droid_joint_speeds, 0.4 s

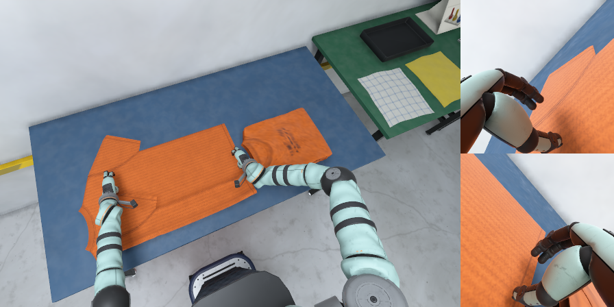R joints 61 43 -102 74 11 -43 126, 570 -236 842, 25 0 -97, 97 -1 25, 44, tips 12 11 104, 18 67 105, 3 67 105. L joints 41 16 -15 34 0 -10 33, 670 264 849, 44 0 -90, -90 0 -44, 44, tips 12 -11 104, 18 -67 105, 3 -68 105. Torso joints 372. Base. Camera 234 8 1821, 35 -22 -91, -40 -91 6

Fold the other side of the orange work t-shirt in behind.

[0.21, 0.06, -0.05, 0.04, 0.25, 0.06, -0.16, 0.46, 0.000, 0.000, 0.000, 0.000, 0.000, 0.000, 0.000, 0.000, 0.000, -0.05, 0.13, -0.12, 0.40, 0.30, -0.36, 0.04, 0.46, 0.000, 0.000, 0.000, 0.000, 0.000, 0.000, 0.000, 0.000, 0.000, 0.001, 0.000, 0.000, 0.000]
